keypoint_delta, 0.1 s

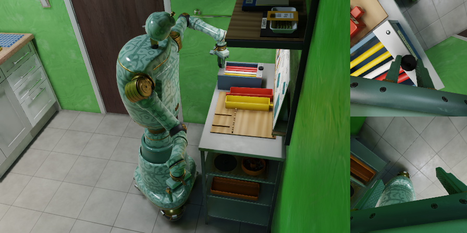R -97 1258 899, 0 100 0, -76 0 -65, 110. L 196 1112 1773, 1 100 0, -48 0 88, 30. Base. Camera 1255, -6 65 76, 100 10 0

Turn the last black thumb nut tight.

R500500500 L500499500494501515507501486 B500500500
